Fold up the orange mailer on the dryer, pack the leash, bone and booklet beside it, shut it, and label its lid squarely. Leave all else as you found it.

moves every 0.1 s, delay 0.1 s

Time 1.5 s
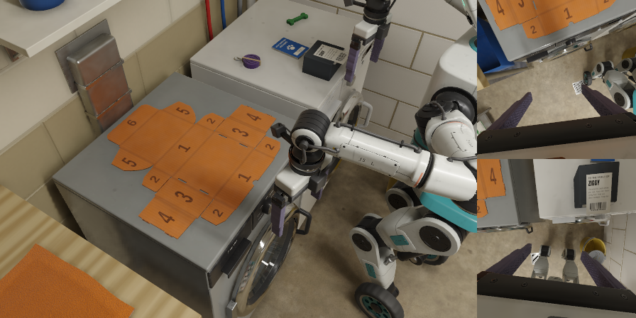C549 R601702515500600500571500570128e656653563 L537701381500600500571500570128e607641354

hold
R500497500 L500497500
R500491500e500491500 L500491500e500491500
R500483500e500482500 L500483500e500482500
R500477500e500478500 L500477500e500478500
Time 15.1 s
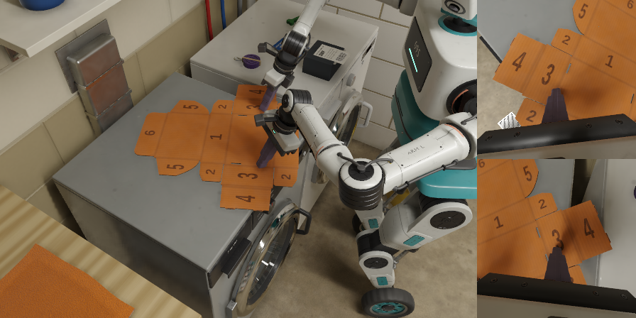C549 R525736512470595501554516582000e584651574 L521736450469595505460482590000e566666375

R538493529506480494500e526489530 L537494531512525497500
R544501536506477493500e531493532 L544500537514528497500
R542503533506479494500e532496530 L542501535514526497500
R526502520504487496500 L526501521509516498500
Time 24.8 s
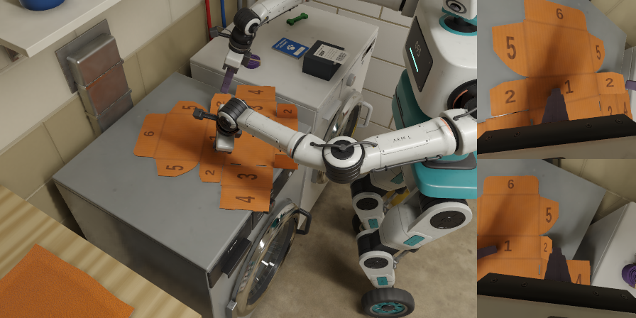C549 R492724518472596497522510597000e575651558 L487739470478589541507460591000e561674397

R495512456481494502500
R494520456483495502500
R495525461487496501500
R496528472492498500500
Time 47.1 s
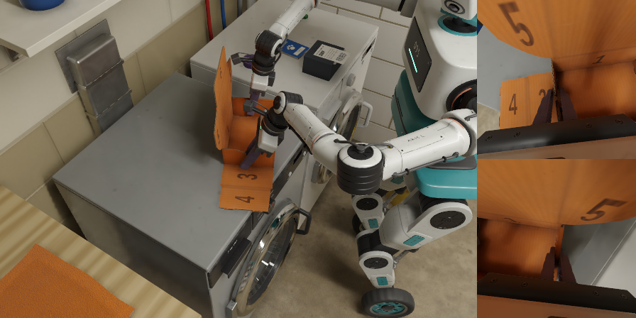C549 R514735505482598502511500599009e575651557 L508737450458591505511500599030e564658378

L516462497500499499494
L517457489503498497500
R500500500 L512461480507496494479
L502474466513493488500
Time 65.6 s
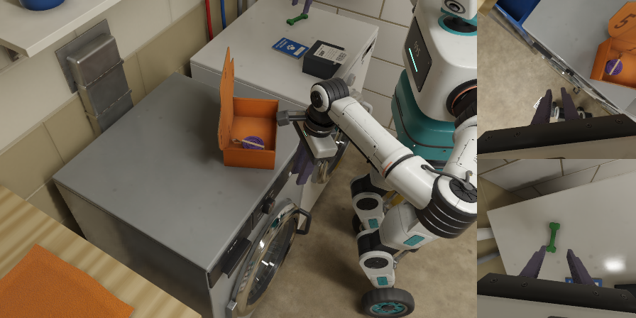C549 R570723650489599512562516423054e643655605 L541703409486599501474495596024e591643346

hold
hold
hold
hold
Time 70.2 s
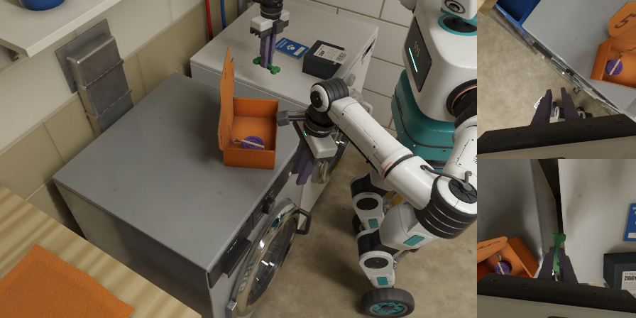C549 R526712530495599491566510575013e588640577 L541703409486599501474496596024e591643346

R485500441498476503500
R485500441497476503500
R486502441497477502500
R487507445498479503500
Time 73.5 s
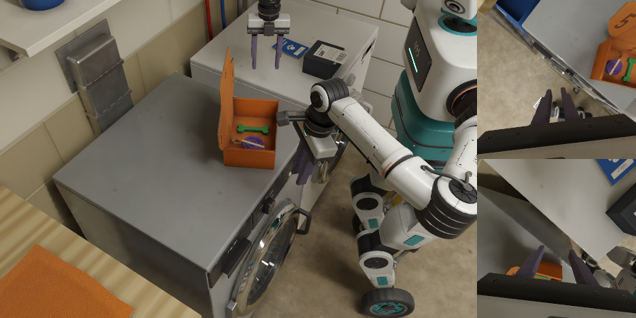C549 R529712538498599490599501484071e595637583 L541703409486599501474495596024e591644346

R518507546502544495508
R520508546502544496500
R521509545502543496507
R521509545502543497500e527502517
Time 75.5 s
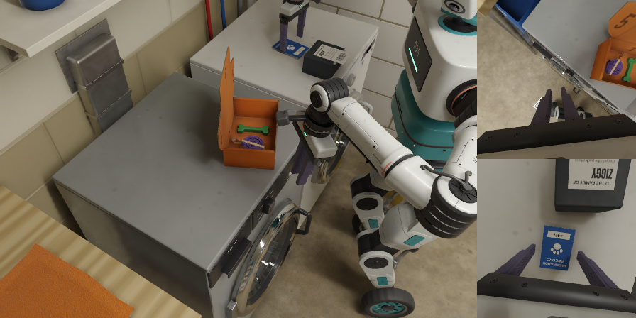C549 R556736600501600500438500422108e629651603 L541703409486599501474495596024e591643346

R500517500
R500509500
R500503500
hold
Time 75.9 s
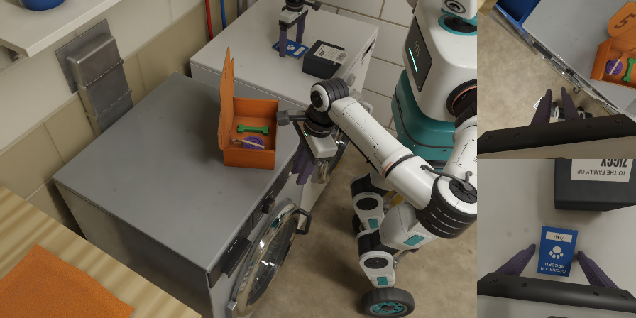C549 R556740600500600500438500422108e628652603 L541703409486599501474495596024e591643346

R500502500500500500473
hold
hold
hold
hold
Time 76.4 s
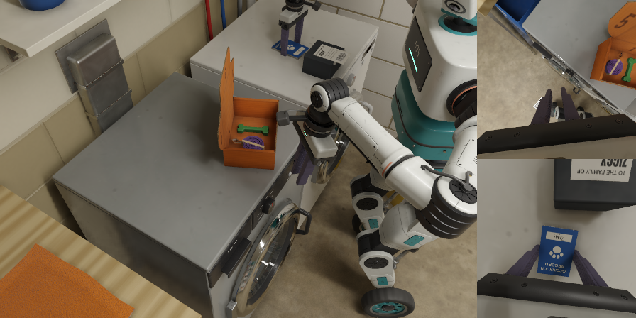C549 R556740600500600500438500422084e628652603 L541703409486599501474495596024e591643346

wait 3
R500483500
R500464500
R500456500
R500457498
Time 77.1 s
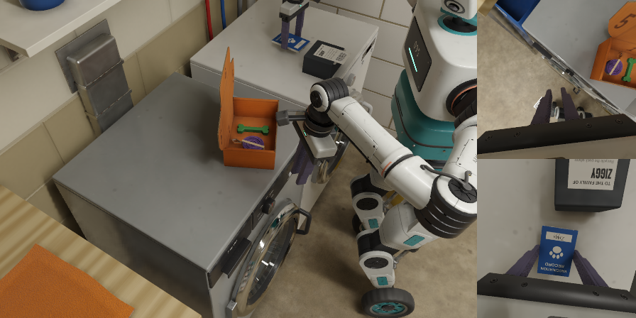C549 R556728600499600500438500422084e631650604 L541703409486599501474495596024e591643346

R497459490500495500500
R493464478500489500500
R487477462501482500500e485487495
R482489449501475501500e477485492
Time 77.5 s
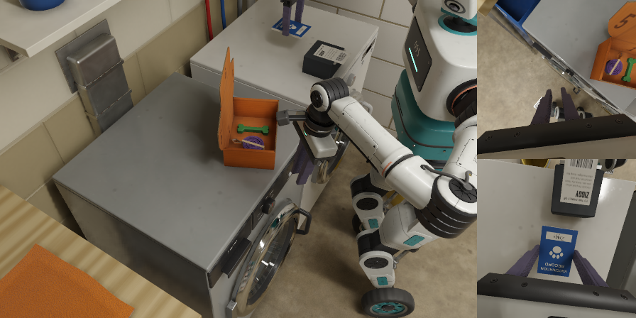C549 R553713591499600501452500413084e628646602 L541703409486599501474496596024e591643346

R481496444501472501500
R481497443500472501500
R481497443500472501500
R481497442500472502500
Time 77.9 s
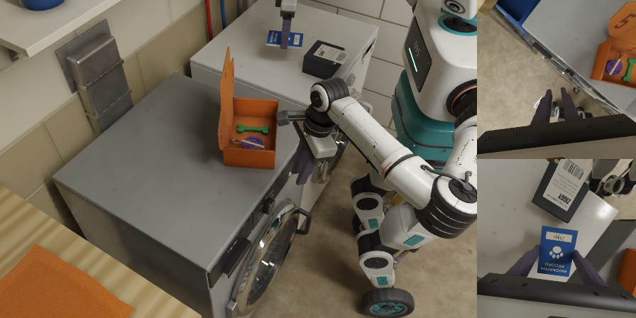C549 R545711569497600502488501401084e618642599 L541703409486599501474496596024e591643346

R481497443501473502500e467489479
R481497444501473502500e466488475
R481498444501472501500
R481499443501472501500
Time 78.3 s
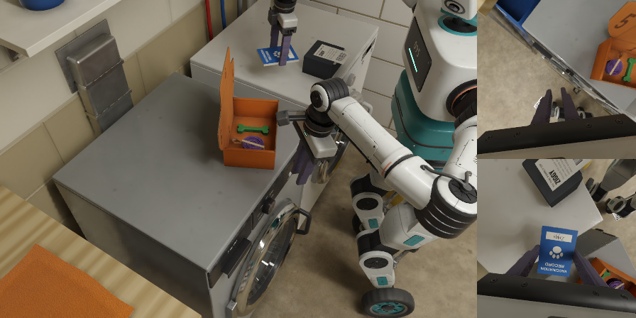C549 R536710540495600502536504407084e598637585 L541703409486599501474496596024e591643346

R480500443501473502500
R480501444501473502500
R480502444502472501500
R480502444502472502500e471500455
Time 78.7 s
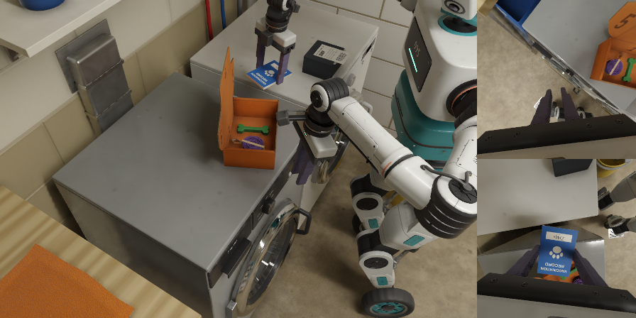C549 R527711515493600502572507430084e583637568 L541703409486599501474496596024e591643346

R480502444502472502500e476500454
R480502444502473502500
R481503444502473502500
R481505446502474502500
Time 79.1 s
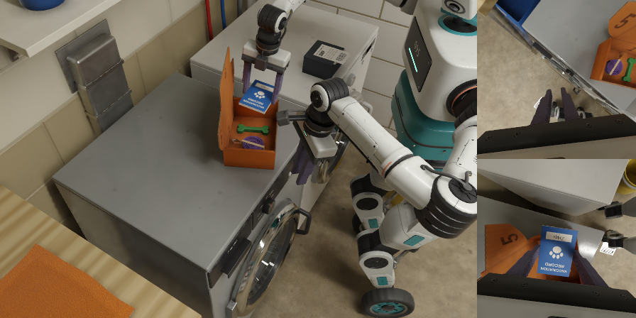C549 R520712492490600502592510462084e575637552 L541703409486599501474496596024e591643346

R485516460502480502500
R490528476501487502500
R495535490500494501500
R499536498
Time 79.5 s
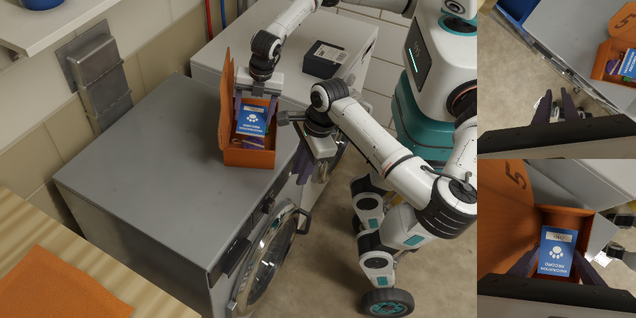C549 R514723476488599502599512489084e569646533 L541703409486599501474496596024e591643346

R500531501
R500523501500500500516
R500512500
hold
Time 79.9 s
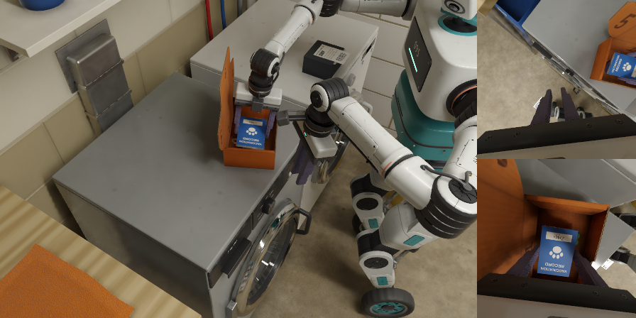C549 R514733477488599502599512489084e569651532 L541703409486599501474495596024e591643346

R500500500
hold
hold
hold
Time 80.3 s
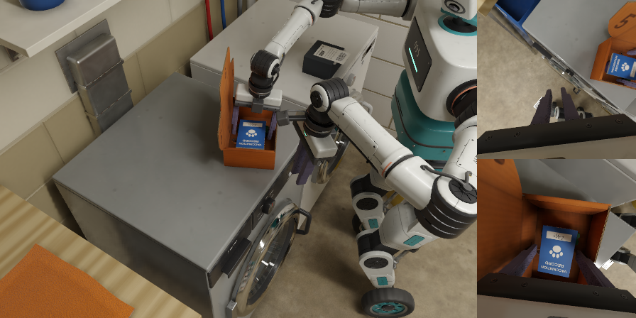C549 R514733477488599502599512489100e569651532 L541703409486599501474495596024e591643346

hold
R500480500
R500460501
R503453503500500502500
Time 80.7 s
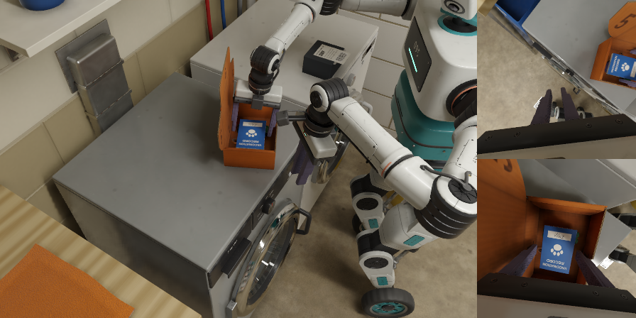C549 R514724477488599501599512489100e569647533 L541703409486599501474495596024e591643346

R506454507500500503500 L499501504500501501500
R511454513501500506500e510467523 L491505522499506505500
R514455518501501509500e514465529 L483508540498511509507
R514455520501501510500 L480510549497513511500
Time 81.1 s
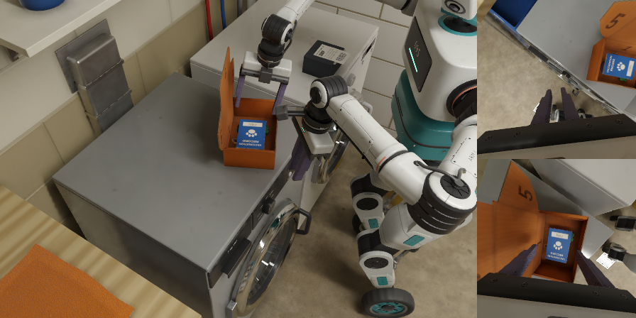C549 R518704482478598502597522488100e574633543 L537705418479598501483495598024e585643351

R511454519501500509500 L479511550497514512500e470496532
R505452516502500509500 L479511549498514512500e473497533
R496452514502500510500 L480511547499513511506e476500533
R484455511502500511500 L482517538499511509500
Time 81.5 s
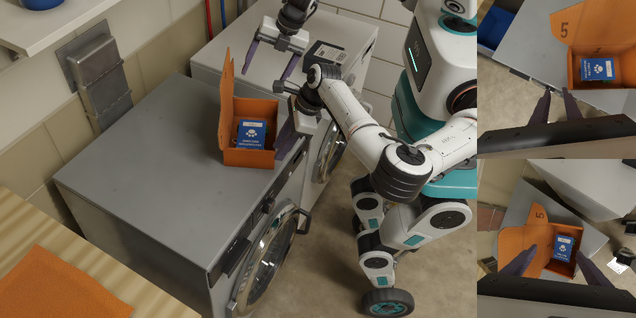C549 R520682489463593504592537489100e582621552 L528710440464593503504499600037e572641366

R473461509502500510500 L483523527499508507500
R464479506501500509500 L486527514
R459499505501500508496 L489528505
R464518505501500505500 L490529501
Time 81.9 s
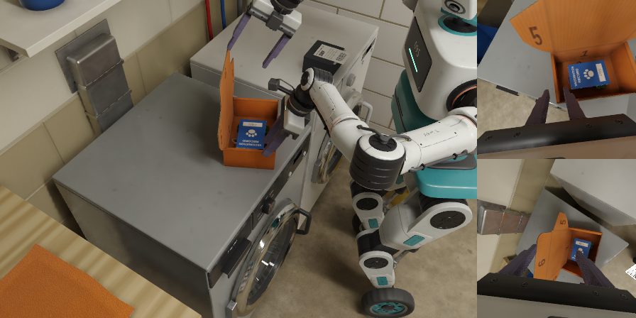C549 R506673493450587506586550490100e582620550 L522722448458591504511500599037e567647373

R475527503 L491527500
R487520501 L495517500
R496507500
hold
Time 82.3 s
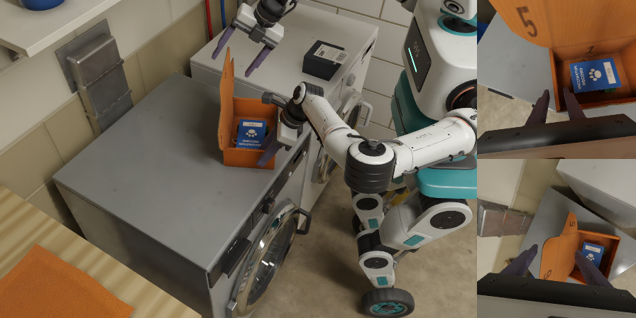C549 R499680493449586506585552490096e579624549 L520729448458591505511500599037e566651374

hold
hold
hold
hold
R503501500500500504468 L500500500500500500464
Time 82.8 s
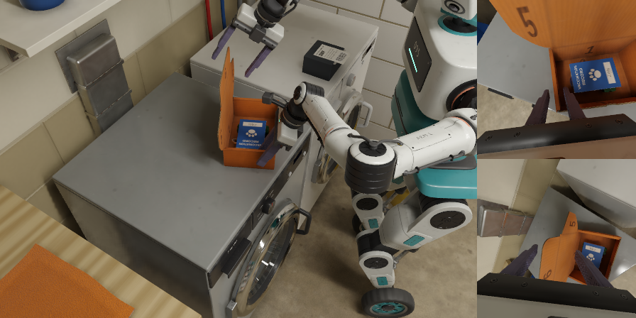C549 R499680493449586506585552490096e579624549 L520729448458591505511500599037e566651374

R505502500501500507460
R506502500501500508460
R506501499501500508460e505493506
R506504499501500507460
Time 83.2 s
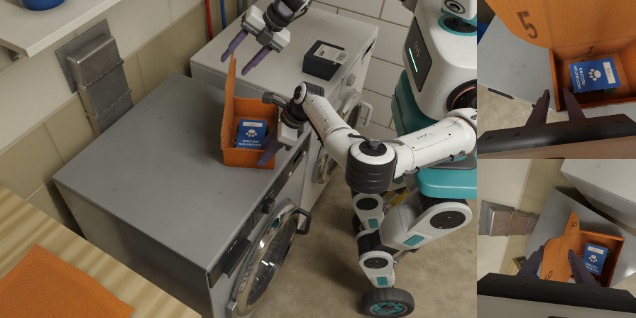C549 R501681493439579507578562491056e581622553 L520729448458591505512500599013e566651374

R502504500501500509460
R486507503502500519460
R468511505504501529460
R456519505504500529500
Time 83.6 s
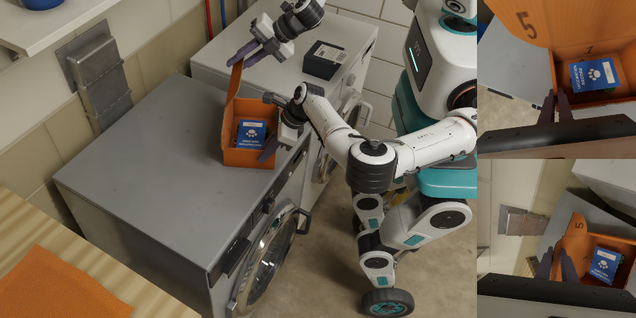C549 R496684494419558510558581493002e580624553 L520729448458591505512500599009e566651374

R451522505503500526500
R455534506502500520500
R465539505501500513500
R496518502500500501500
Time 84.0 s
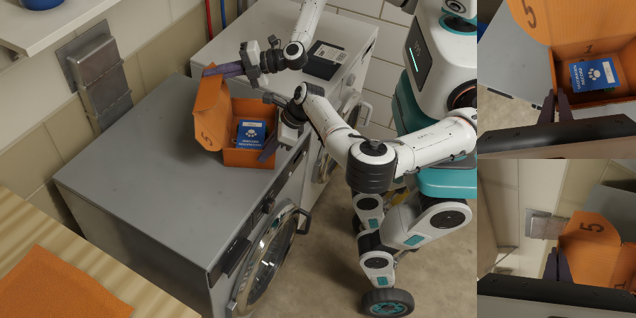C549 R478691496405528511528596497002e574637549 L520729448458591505512500599009e566651374

R527491498499500491500e508477509
R543480495499499488500e513466513
R546484495499499490500e513473513
R548490495499500494500e511480510
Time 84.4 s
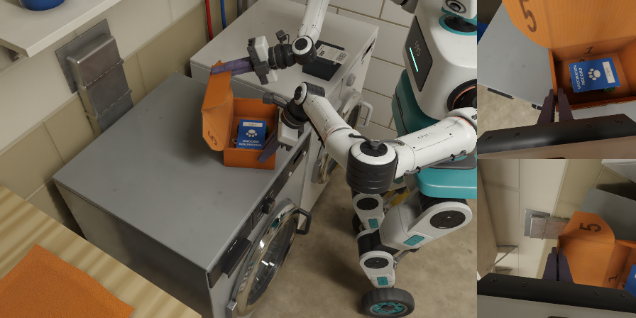C549 R491685494408537511536593496002e577630551 L520729448458591505512500599009e566651374

R549495494e508486506
R550502494500500501500e502495500
R546506495500500504532e498499494 L499500500500500500526
R528503497
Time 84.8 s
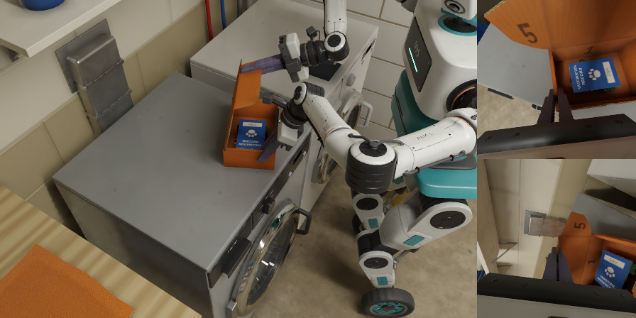C549 R512686492407535512535594496002e578627551 L520729448458591505512500599009e566651374

R510499498500499501500
hold
hold
hold
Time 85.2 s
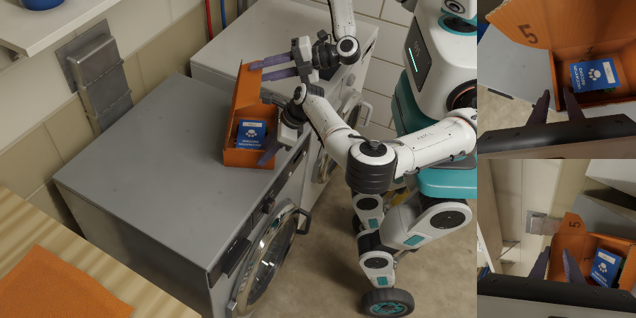C549 R515686492407534511534594496034e578627550 L520729448458591505512500599035e566651373

hold
hold
R512495498 L504483500
R525491498 L507466498500499500500
R530489502499500497500 L505459494503494498500
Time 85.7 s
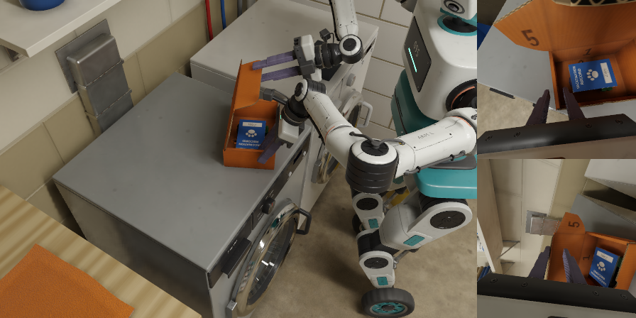C549 R520684491407534511534594496034e579625550 L521722448458591505511500599035e567647372

R526491509497499492507 L500461488507488495507
R513495523494497485500 L492466481512479491500
R502500534492496478513 L486470475517471487513
R496502538491495475500 L483472474519467486500
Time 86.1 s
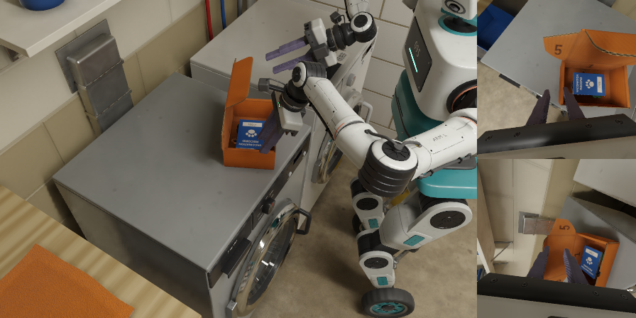C549 R527682500416555504554584490047e590623570 L518706440468594510479482596035e572644365

R492502537490494475506 L482474475518467486518e510496487
R486505534488494474500 L481477480517467486500
R480508529488494473506 L479479487517467485506
R475510519489493474500 L476485497515469485500
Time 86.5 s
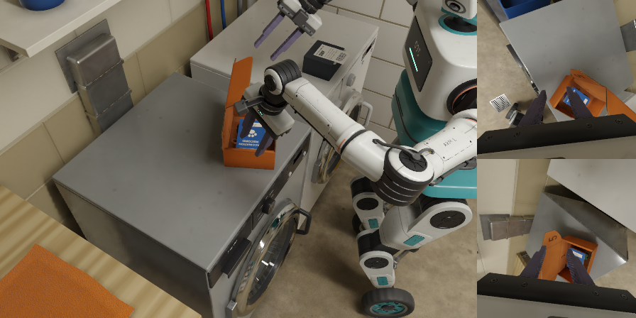C549 R521683516445582485583553484059e602629586 L510695431481595524430470565059e575643362

R472512509490493477505 L475489505513471485506
R472512504491495480500 L475492511511473485500
R474511502492496482500 L475494515509476486500
R475510501493496485500 L476495516508478487500
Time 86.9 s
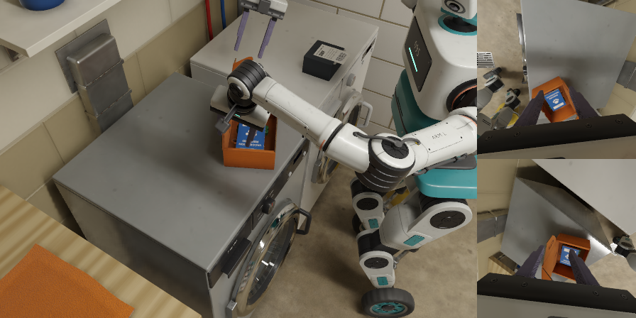C549 R509688518476592469597521487064e590635577 L499691435491593535405482525065e567643373

R483507500495498491500 L485497511505485492500
hold
L500499499
L500500499500500501500
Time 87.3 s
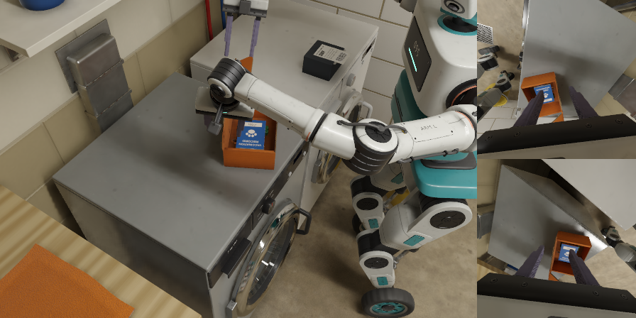C549 R505690518485592464599512488064e584637571 L495690438494592538401488512065e565643379

hold
R499500501500500500500
R499503499500500500483 L499503501500500500482
R498511496500500499500 L498511504
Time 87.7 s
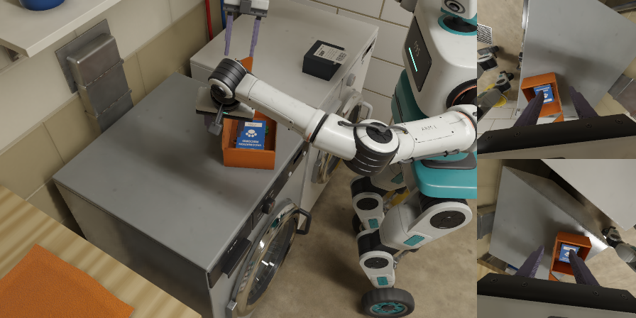C549 R505690518484592464599512488064e584637571 L495691438493592538401488512065e565643379

R496519493500500499466 L497518508500500499465
R495521492500500499500 L497521509
R496517494500500499460 L498518507500500499471
R498509496500500500470 L500508504
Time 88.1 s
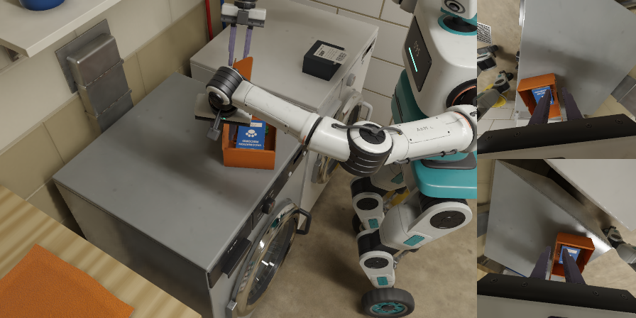C549 R503699515486592464599510488011e582641568 L494699442495592538401489512009e563647381

L500502501
hold
R502501499499505500500e504496505 L502501501501495500500
R507502497498518502500 L507502501502482501500
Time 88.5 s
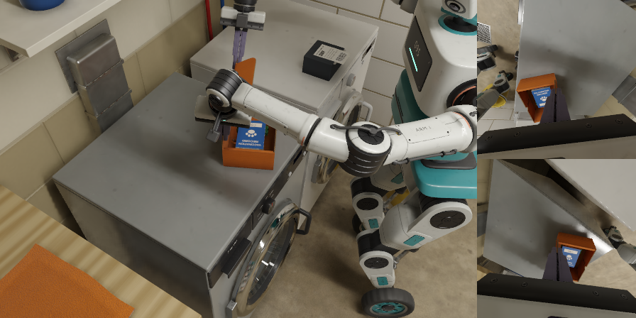C549 R503699515485592464598510485002e582640569 L494699442493592538401489509002e564647380

R512503495497529504500 L513502502504471502500e519494462
R514504493496533504500 L516503504505466502500e521492464
R514504491495535503500 L516503505506465502500
R512504490494536503500 L514503507506465501500
